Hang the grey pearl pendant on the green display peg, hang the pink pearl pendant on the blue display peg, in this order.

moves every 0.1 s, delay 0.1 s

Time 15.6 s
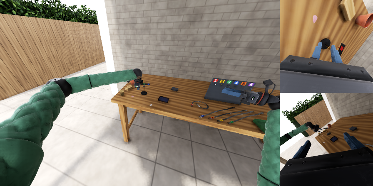C532 R624575374432507573572527564110e633667259 L493619457505587549505451587031e383567362

L488503498490462482500
L488505498490462484500
L488505499490461485500e508515502
L488505499491461486500e506512501
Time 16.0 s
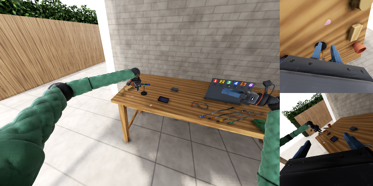C532 R624576374432507573572527564110e632668258 L488622457504592538448469580031e382573362

L489505498491461487500e508513502
L489504498491459487500e509515502
L489506499491459489500e510514502
L489507500491459490500e510512502
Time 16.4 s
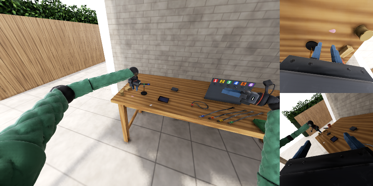C532 R624575374432507573572527564110e633667258 L484624456503596528409491541031e383577362

L488507500491459491500e511512503
L489507499492459492500e511512503
L489508499492459494500e512512503
L489507500492458495500e513512503
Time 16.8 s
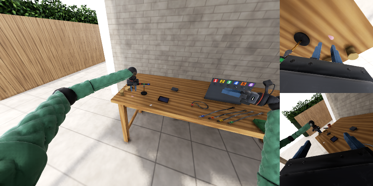C532 R624576374432507573572527564110e633667258 L480628456502599517402505483031e385581362

L489508500492458496500e513507504
L490510500492458496500e512504504
L492510500493460498500e514506504
L493511499494466499500e513509503
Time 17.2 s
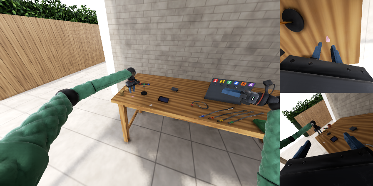C532 R624576374432507573572527564110e633667258 L476632457501600506428505431031e387583362

L495511499495475500500
L495508500497485500500
L497504499499493500500
L498500499
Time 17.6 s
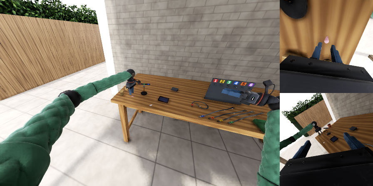C532 R624576374432507573572527564110e633667258 L474636457500600500452500412031e389586362

hold
hold
L499507499500501499494
L499514500
L499517500
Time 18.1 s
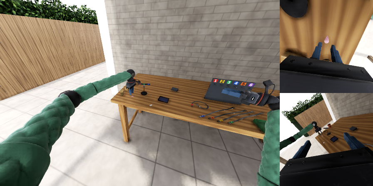C532 R624576374432507573572527564110e633667258 L474636457500600500454500411031e389587362

L499512499
L499508499501500500500
L499505499
hold
